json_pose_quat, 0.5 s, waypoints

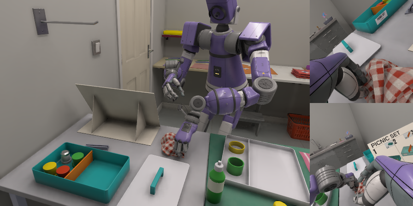R 445 33 1023, 6 82 -57, 100 -7 0, 30, tips 15 24 124, 21 69 126, 4 69 125, -12 70 122. L 588 179 836, 0 0 -100, -97 -24 0, 11, tips 14 -31 125, 24 -57 126, 6 -58 125, -10 -40 66. Base. Camera 1186 630 1388, -64 -66 -40, -73 69 2
{"right": {"position": [0.445, 0.033, 1.023], "rotation": [0.314, -0.650, -0.604, -0.338], "gripper": 0.030, "thumb": [0.015, 0.024, 0.124], "index": [0.021, 0.069, 0.126], "middle": [0.004, 0.069, 0.125], "ring": [-0.012, 0.070, 0.122]}, "left": {"position": [0.588, 0.179, 0.836], "rotation": [0.001, -0.787, 0.617, 0.000], "gripper": 0.011, "thumb": [0.014, -0.031, 0.125], "index": [0.024, -0.057, 0.126], "middle": [0.006, -0.058, 0.125], "ring": [-0.010, -0.040, 0.066]}, "base": [0.000, 0.000, 0.000]}

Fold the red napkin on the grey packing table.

{"right": {"position": [0.446, 0.033, 1.023], "thumb": [0.015, 0.024, 0.125], "ring": [-0.012, 0.071, 0.122]}, "left": {"position": [0.588, 0.180, 0.834], "gripper": 0.000, "thumb": [0.015, -0.041, 0.124], "index": [0.024, -0.048, 0.124], "middle": [0.006, -0.049, 0.125], "ring": [-0.010, -0.041, 0.066]}}
